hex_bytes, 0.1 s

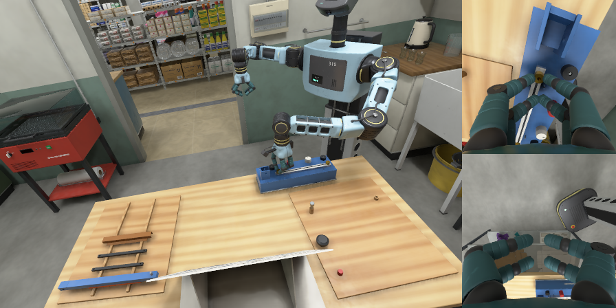R -2 536 1247, 0 100 0, 100 0 9, 13, tips 19 -15 109, 19 14 109, -19 15 109, -19 -15 109. L 125 676 764, 0 100 0, -37 0 93, 10, tips 18 13 130, 19 -13 131, -19 -6 128, -19 6 128. Base. Camera 770, -9 60 80, 99 14 0

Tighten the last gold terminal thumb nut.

7FD8037FE800800800E368008008008008008008008008008008008008067CD8027FA801AC9FFF800800800800800800800800800800800800800800800
